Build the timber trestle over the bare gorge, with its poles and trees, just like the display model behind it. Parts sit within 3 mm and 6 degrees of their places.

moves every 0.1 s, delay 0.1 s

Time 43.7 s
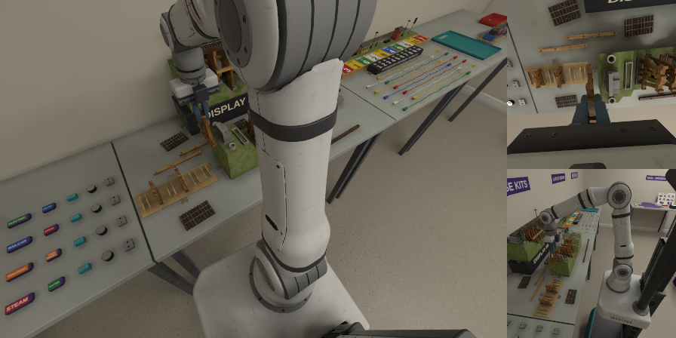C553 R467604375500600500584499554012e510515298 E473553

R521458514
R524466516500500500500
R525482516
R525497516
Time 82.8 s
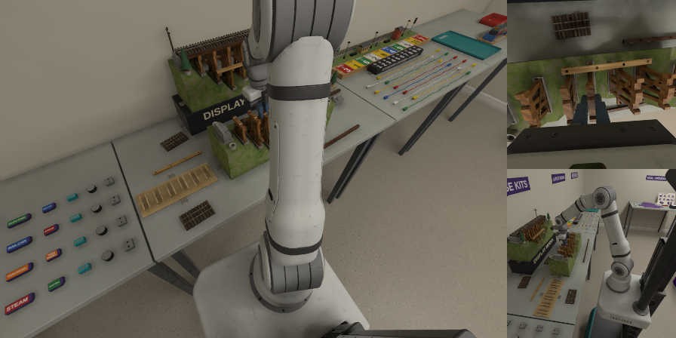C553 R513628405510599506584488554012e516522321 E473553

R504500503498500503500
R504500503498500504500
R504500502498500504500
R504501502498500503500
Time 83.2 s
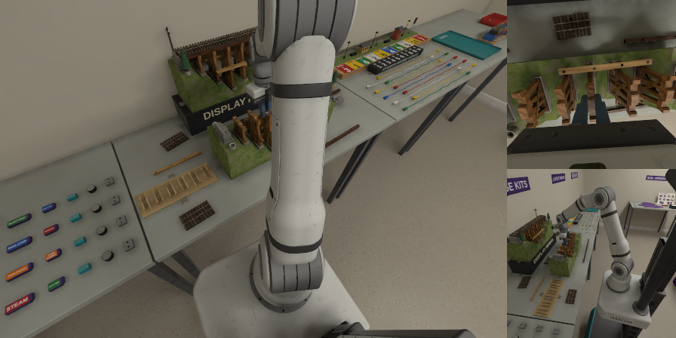C553 R514628406505600503584494554012e518523323 E473553

R504501502498500503500
R504501502498500503500
R503501502
R502501501499500501500
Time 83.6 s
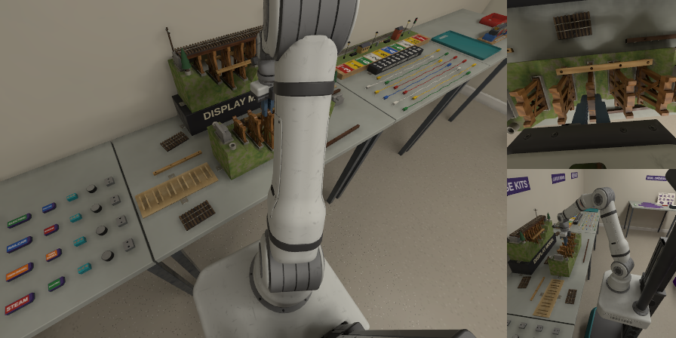C553 R516628407501600500584499554012e519524324 E473553

hold
hold
hold
R500501500500500500513
R500500500
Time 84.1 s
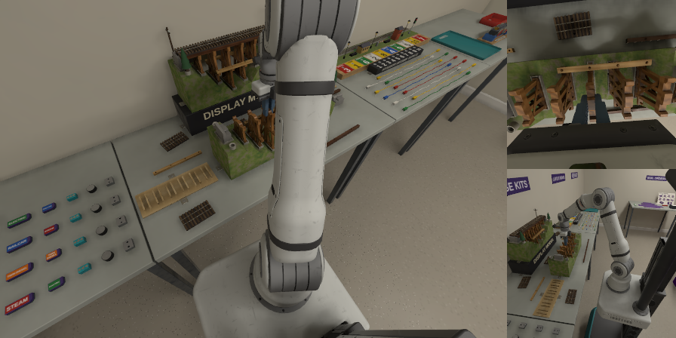C553 R516628407500600500584500554012e519524325 E473553

hold
hold
hold
hold
R500489500
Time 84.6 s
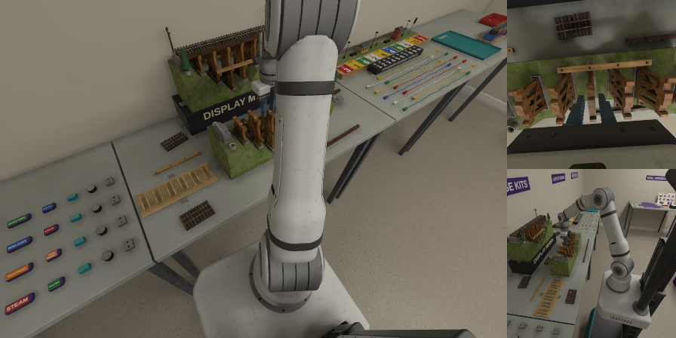C553 R516628407500600500584500554025e519524325 E473553

R499479500
R493472501500503500500
R485474503500507500504
R468481508500514500500
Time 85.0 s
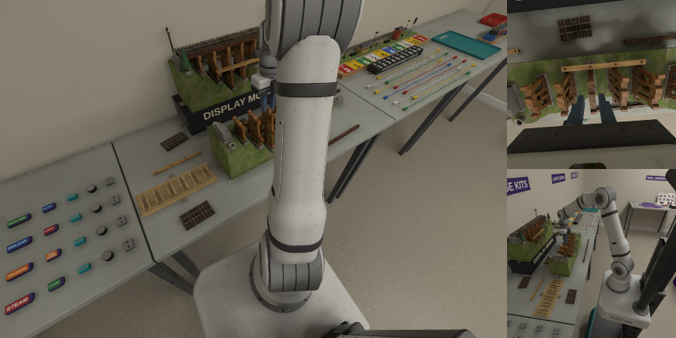C553 R515621407500600500585500553025e519523323 E473553

R453490511500521500500
R442499511499526500500
R438505508500528500500
R438510502500529500500
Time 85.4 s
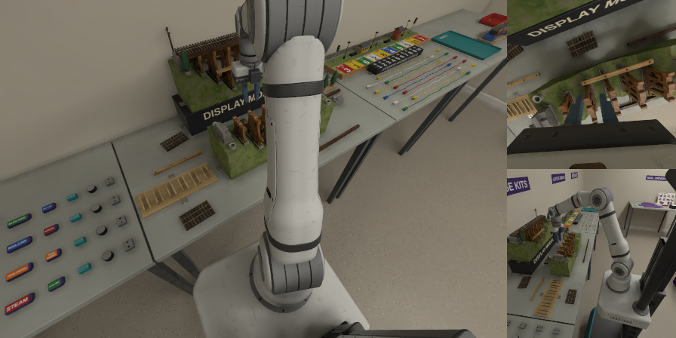C553 R498616411500600499596500528029e513524325 E473553

R439514496500530500500
R440520491500530500500
R442524487500530500500
R446527482501529501500
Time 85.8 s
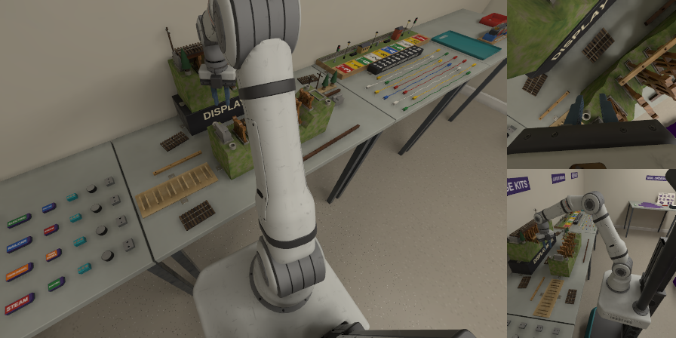C553 R473622410501600499599499487029e502528329 E473553

R449530479501528501500
R452532475500527501500
R454533472500526500500
R458533469500524500500
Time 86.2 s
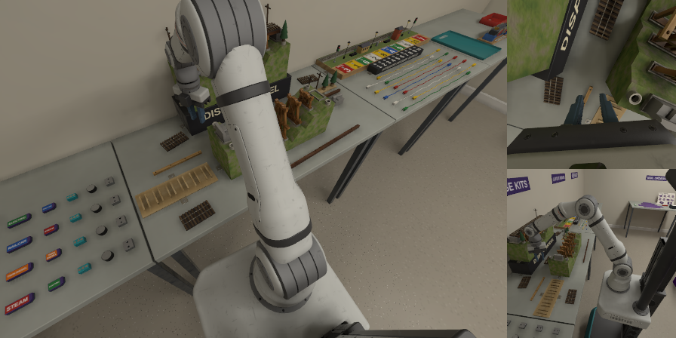C553 R449636400500600499584499445029e489533330 E473553

R461532468500523500500
R468528470500520501500
R474523474500516501500
R482516481500511501500
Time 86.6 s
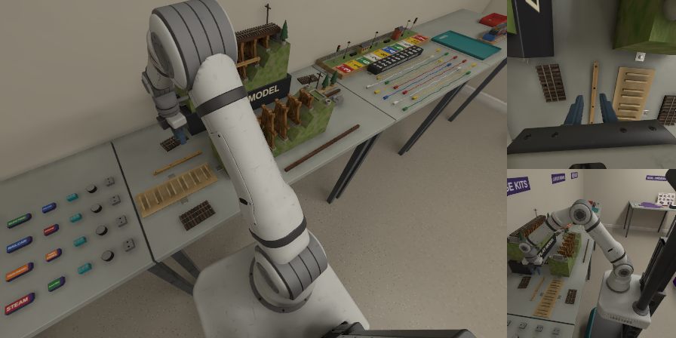C553 R434649388500600500563500423029e481536328 E473553

R488510487500507500500
R495505494500504500500
hold
R500500500
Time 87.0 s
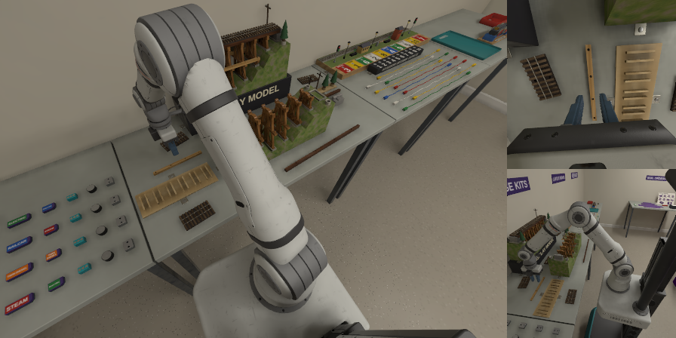C553 R429652383500600500556500417029e478536327 E473553

hold
R500501500
R500510499
R499521499
R499531499
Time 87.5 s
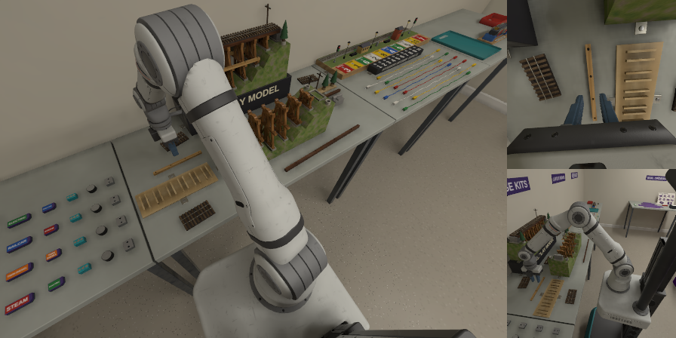C553 R429655383500600500556500417029e477538329 E473553

R499535500
R500530499
R500521500
R500509500
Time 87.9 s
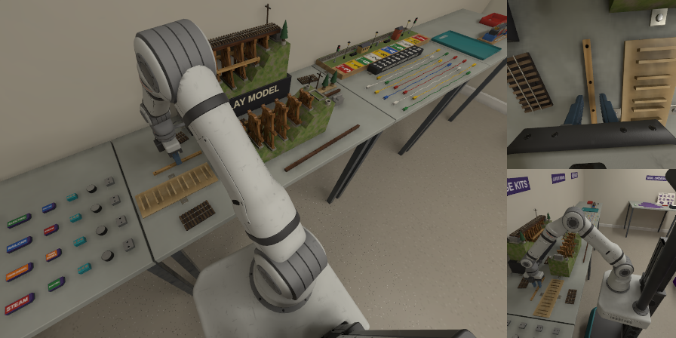C553 R429668383500600500556500417029e473544333 E473553

hold
hold
R500500499500500500479
hold
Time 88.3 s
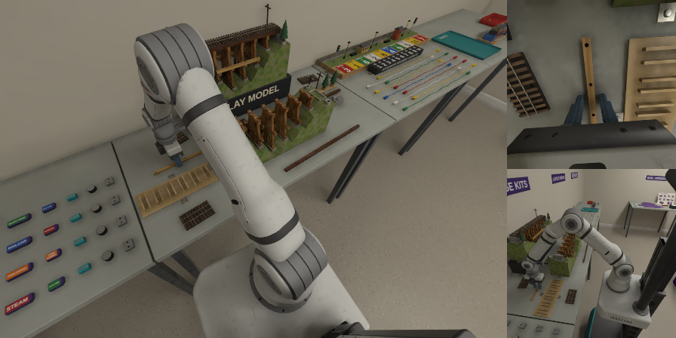C553 R429669383500600500556500417027e473544333 E473553

hold
hold
hold
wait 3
R502488501
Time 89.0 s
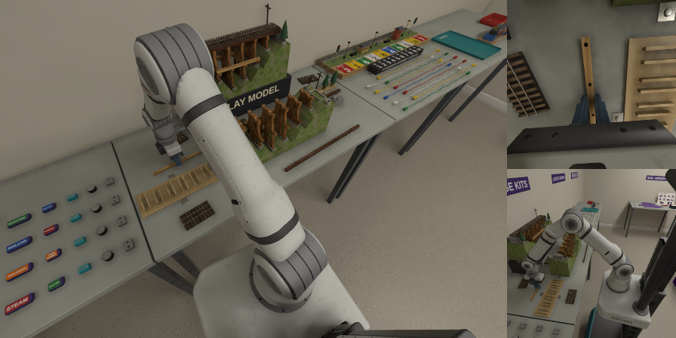C553 R429670383500600500556500417011e473544333 E473553

R505475504
R514460510
R523452517
R530447522
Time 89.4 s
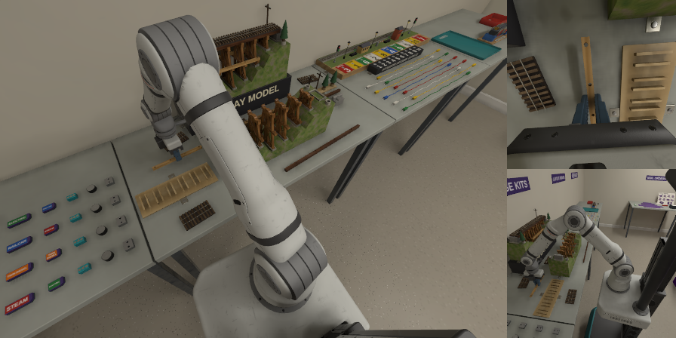C553 R433658386500600500556500417011e480537330 E473553

R534446523
R536446523
R538448523
R542452522500501500500
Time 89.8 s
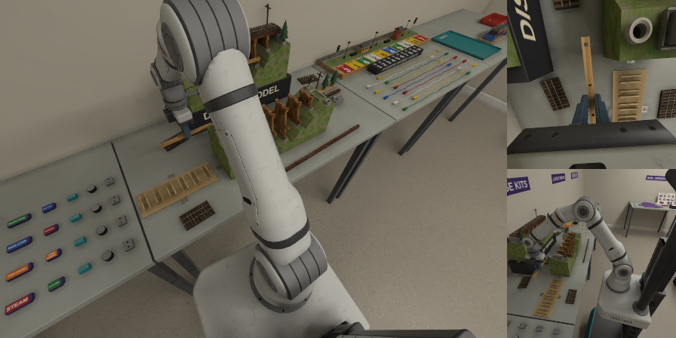C553 R445639394500600500556500417011e489531327 E473553

R547458521
R554467520
R559477519
R563485515
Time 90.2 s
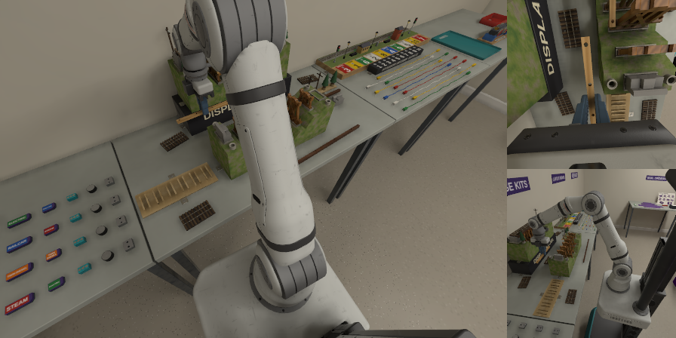C553 R467620404499600500555500417011e503525324 E473553

R565490510
R567493504
R568496500500501499500
R568498495
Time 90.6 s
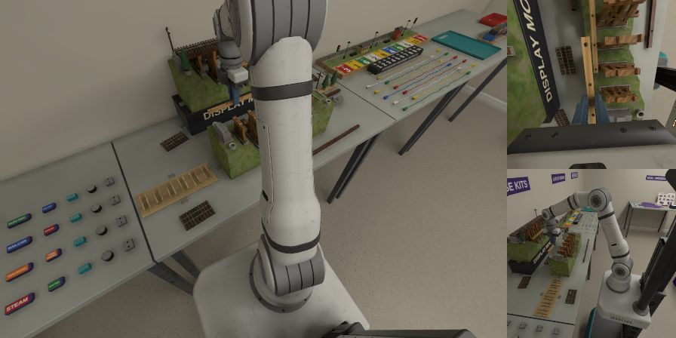C553 R494616407499600500555500417011e513523321 E473553

R566500490
R561502486
R554506485
R539516489
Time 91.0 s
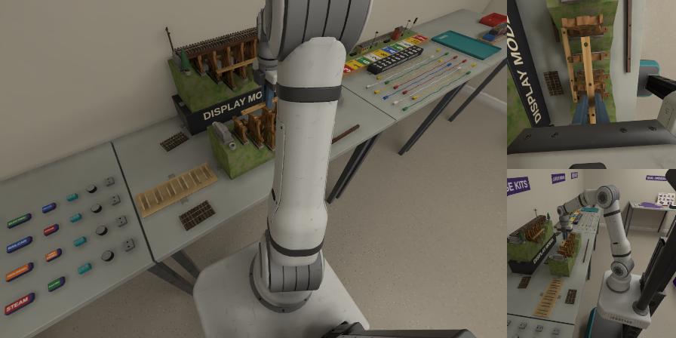C553 R520616403500600500555500416011e522520317 E473553

R523526493
R509536497
R503540499
R500534500
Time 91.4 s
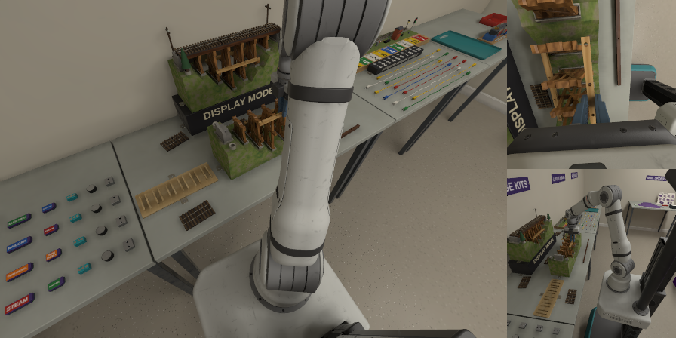C553 R529626400500600499555500416011e524521319 E473553

R500523500
R499511500
hold
hold
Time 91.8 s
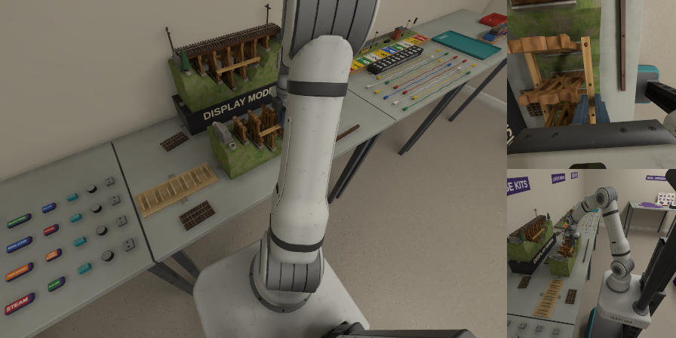C553 R529636400500600500555499416011e524523324 E473553

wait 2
R500500500
R500502500
R501505500501501500500
R501506500
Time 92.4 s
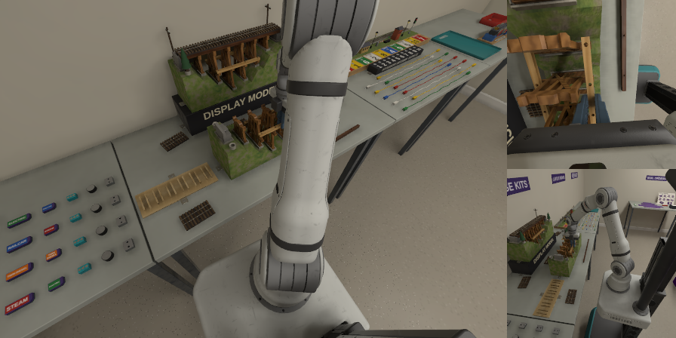C553 R529637401500600500554500416011e524524324 E473553

R501506499
R500506499
R500506500
R500506500
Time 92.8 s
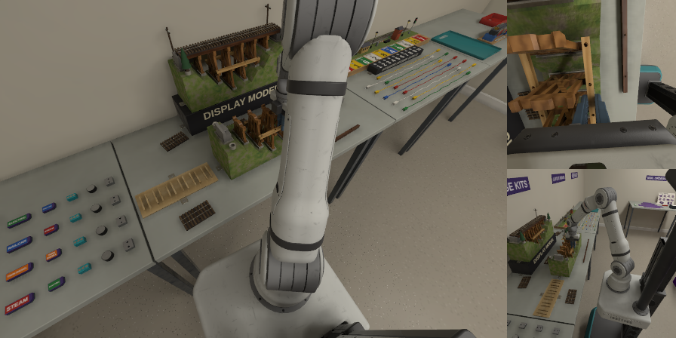C553 R529639400500600501554500416011e524524325 E473553

R500506500
R500506500
R500504500
hold
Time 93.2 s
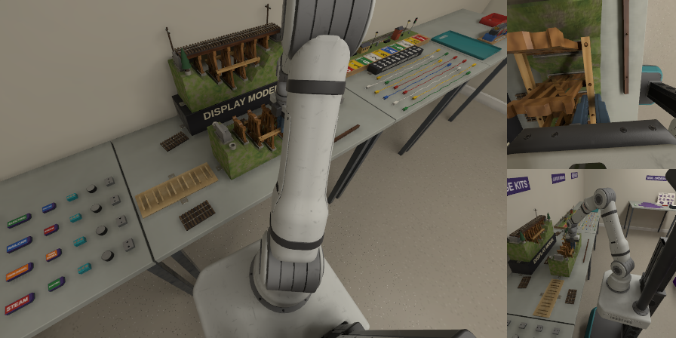C553 R529642401500600501554500416011e524525327 E473553

hold
R500501500500500500513
R500500500
hold
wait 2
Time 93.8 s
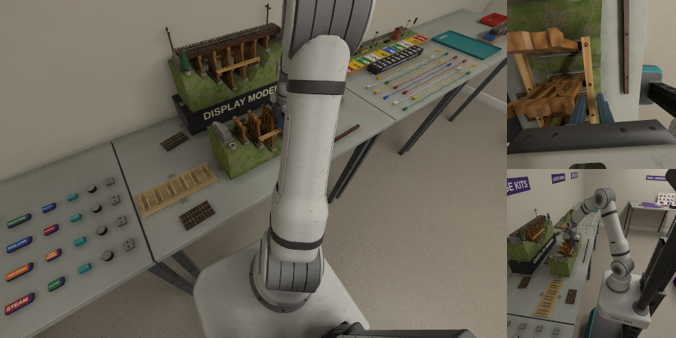C553 R529642400500600500554500416024e524525326 E473553

hold
hold
R500490500
R500479500
R500465499
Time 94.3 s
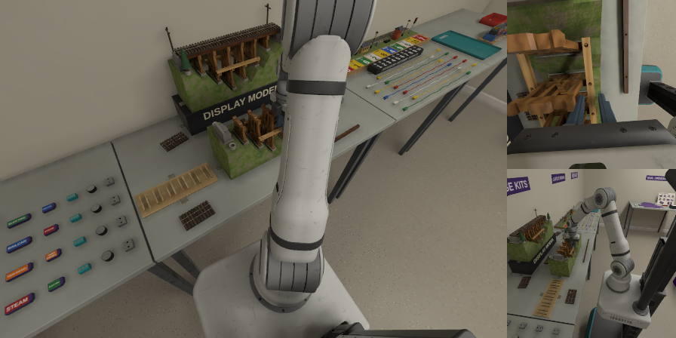C553 R529638400500600501554500416024e524524324 E473553

R500458499
R500457500
R500463500
R500472500
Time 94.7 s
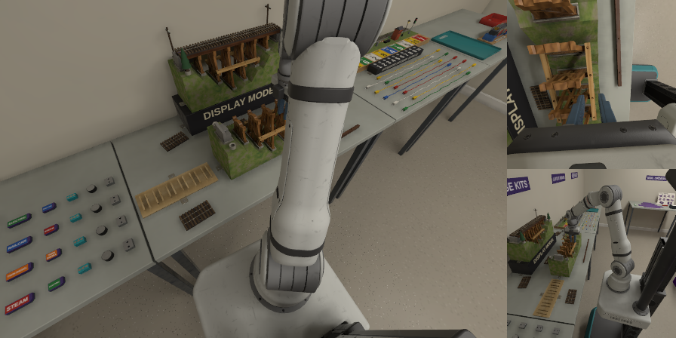C553 R529621401500600501554501416024e524520316 E473553

R500481500
R500491500
hold
R500500500
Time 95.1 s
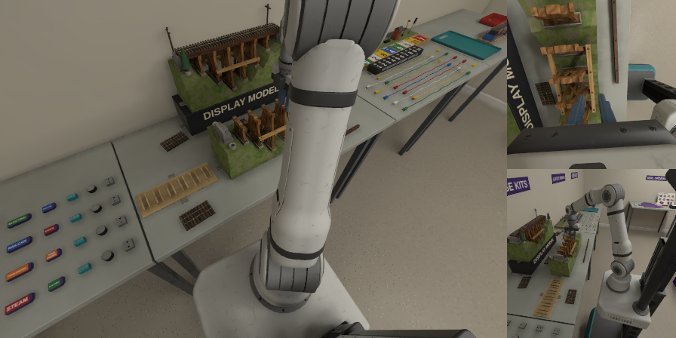C553 R529616400500600501554500416024e523519314 E473553

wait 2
B500500496
B500500490
B500500480
B500500468
R501500500 B500500457
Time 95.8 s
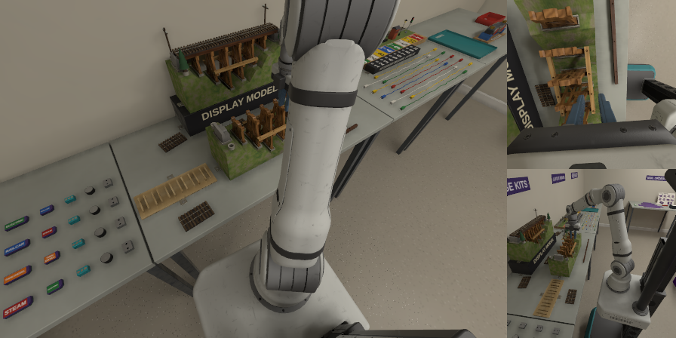C553 R529616400500600501554500416024e523519314 E473553

B500499447
R501500500 B500499438
R501500500 B500498429
R501500500 B500498420
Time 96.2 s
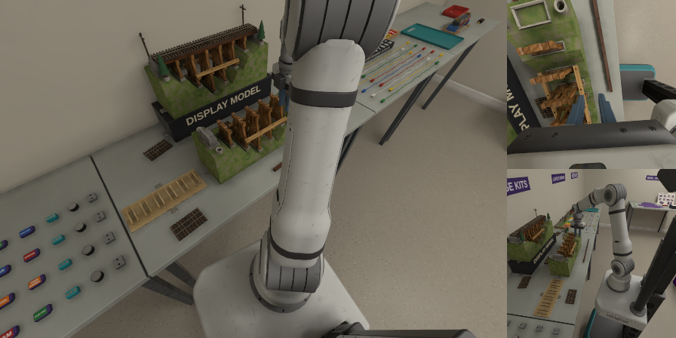C553 R530616400500600501554500416024e523519314 E473553

R501500500 B500497411
B500497404
B501495397
R501500501 B502494392
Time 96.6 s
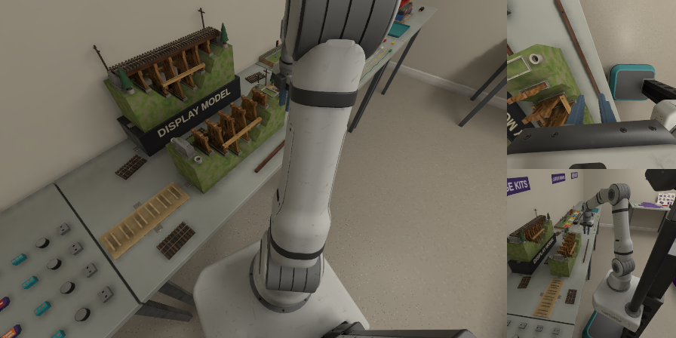C553 R530616401500600501554500416024e524519315 E473553

B501495388
B500493384
B501490385
R501502502 B501490382
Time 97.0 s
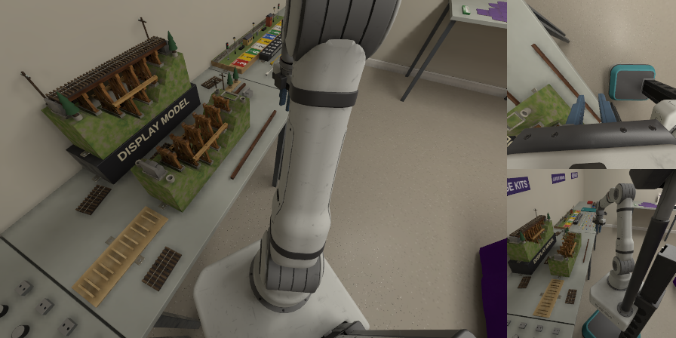C553 R530616401500600501554501416024e522519314 E473553

B501489376
B506484384
B505486396
B502490401
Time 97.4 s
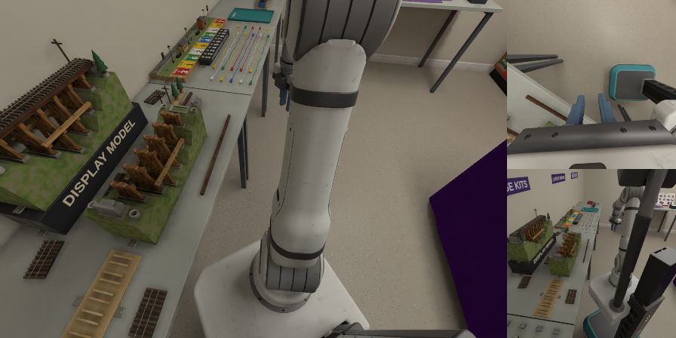C554 R530617400500600500554500416024e522519312 E473553

B504484407
B502483415
B498486414
B500483415
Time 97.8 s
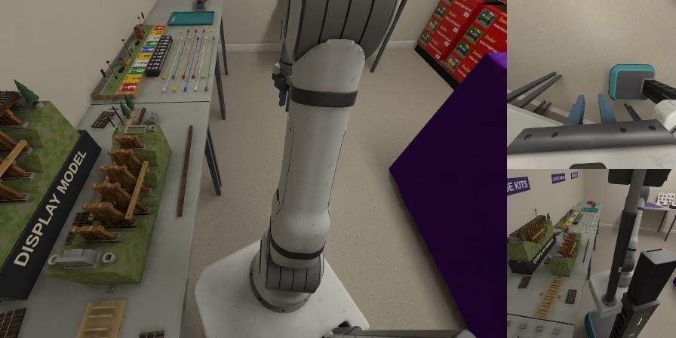C553 R530617400500600500554500416024e522519314 E473553

B500479424
R501504505 B497482428
B497481430
B498477442
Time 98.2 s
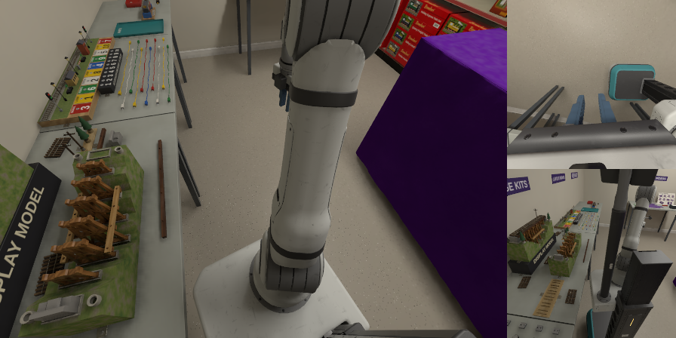C553 R530615401500600501554501416024e524519316 E473553

B497478448
B496478452
R499498498501500500500 B497476463
B496475472
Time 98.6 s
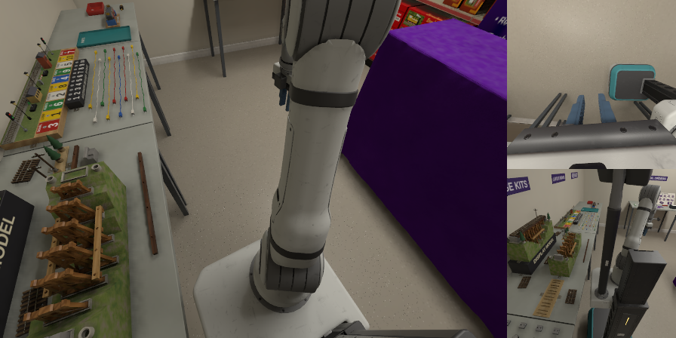C553 R530616400500600501554501416024e524519314 E473553

R499500500 B496475477
B497474486
B501474490
B507474494
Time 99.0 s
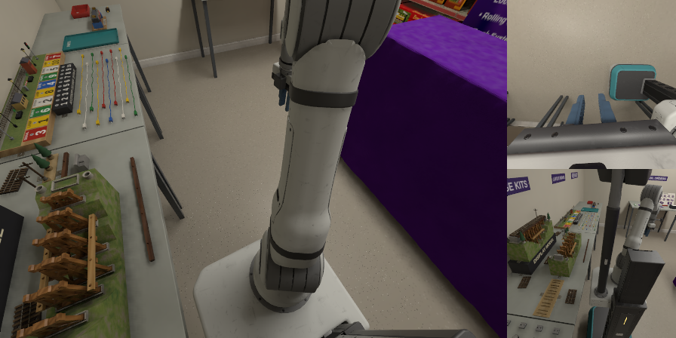C553 R530616401500600501554501416024e524519314 E473553

R499500500 B514474502
B522475513
B528475517
B534476518
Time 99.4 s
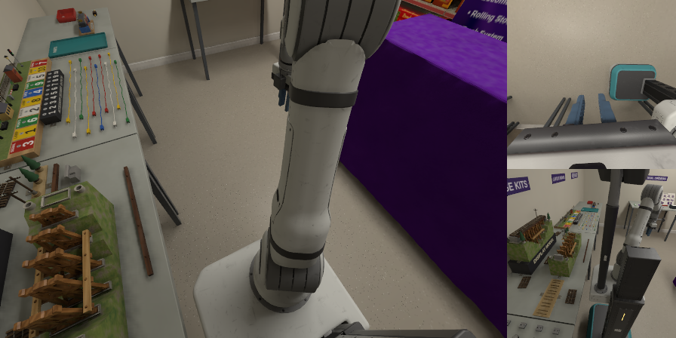C553 R529616401500600501554501416024e524519313 E473553

B539477518
B543477519
B547478519
B550479519
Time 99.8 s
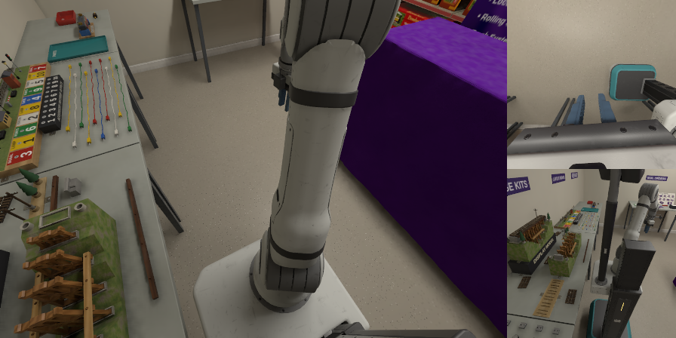C553 R529616401500600501554501416024e525519312 E473553

B553479519
B554480519
B555481520
B554482520
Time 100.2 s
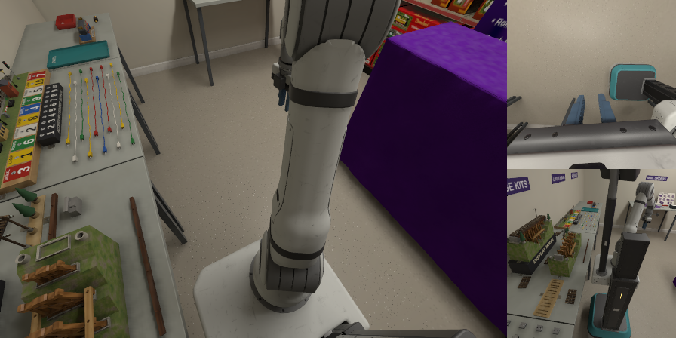C553 R530616401500600501554501416024e525519312 E473553

B553482520
B551483520
B548484520
B544484521
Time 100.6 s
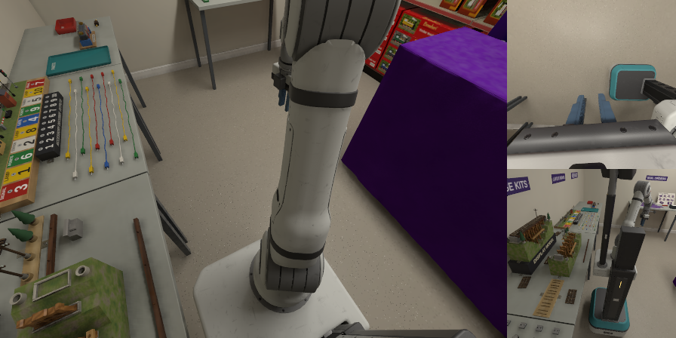C553 R530616401500600501554501416024e525519312 E473553

B540485521
B535485521
B529486521
R500499499 B522486521
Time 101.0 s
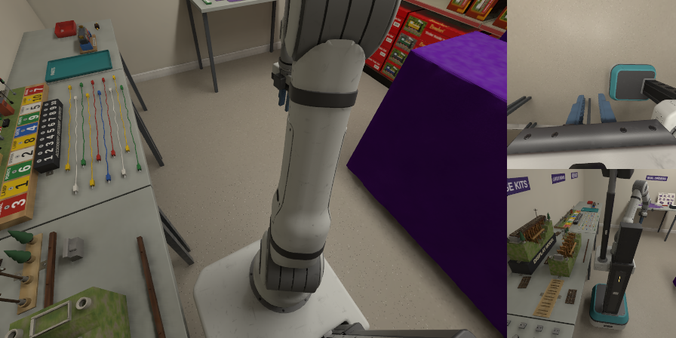C553 R530616400500600501554501416024e524519313 E473553

B516486521
B510486521
B504486522
R500500499 B500487524
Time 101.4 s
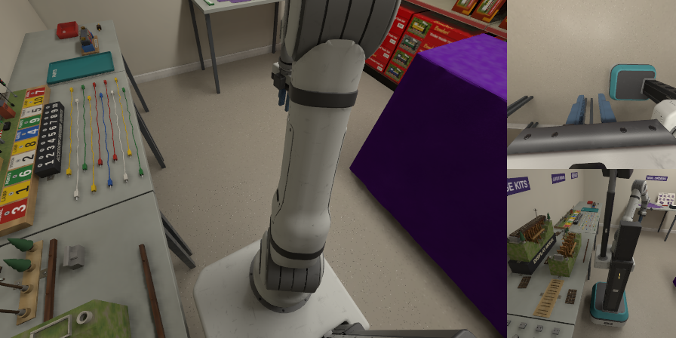C553 R529616400500600501554501416024e524519314 E473553

B499487526
B499488532
B499488542
R499500500 B499488552
